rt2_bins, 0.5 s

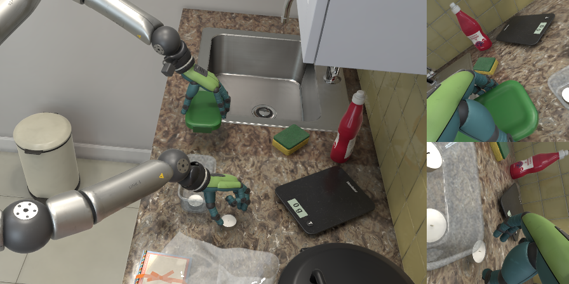R 712 199 48, 41 -26 -87, 62 78 6, 55, tips 15 12 124, 23 82 126, 6 82 125, -10 40 66, -21 39 60. L 590 465 126, 3 -11 -99, -99 -12 -2, 93, tips 14 8 124, 21 -101 126, 4 -101 126, -13 -100 122, -28 -106 101. Camera 754 -594 1024, -9 72 -69, 98 18 6

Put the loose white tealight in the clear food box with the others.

0 129 130 104 128 128 130 181 128 140 128 128 116 128 128 116 128 128 128 128 128 128 128 128 128 128 128 128 128 46 129 129 128 128 128 128 128 128 128 128 129 128 128 128 128
